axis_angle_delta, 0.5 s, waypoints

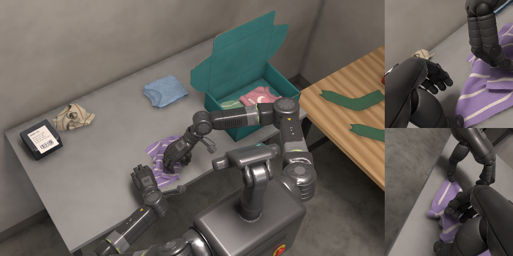R 430 -56 42, 0 -1 -100, 8 100 -1, 46, tips 15 16 124, 21 78 126, 4 77 125, -13 78 122, -27 80 109. L 454 74 29, 41 -14 -90, -89 15 -43, 50, tips 14 -14 124, 21 -79 125, 4 -79 125, -13 -80 121, -28 -82 109. Base. Camera -349 486 1560, 48 -36 -80, -57 -82 3

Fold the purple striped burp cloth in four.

right position: 0.1 0.0 1.6; rotation: -1.00 -0.05 0.02 1.5; gripper: 4.6; thumb: 0.0 -0.1 0.0; index: -0.1 0.0 -0.1; middle: 0.1 0.0 0.0; ring: 0.0 0.0 0.0; little: 0.0 0.1 0.1
left position: 0.0 0.1 -0.3; rotation: 0.96 -0.11 -0.24 0.2; gripper: 5.6; thumb: 0.0 0.6 0.0; index: 0.0 0.0 0.0; middle: 0.0 0.0 0.0; ring: 0.0 0.0 0.0
base: 0.0 0.0 0.0
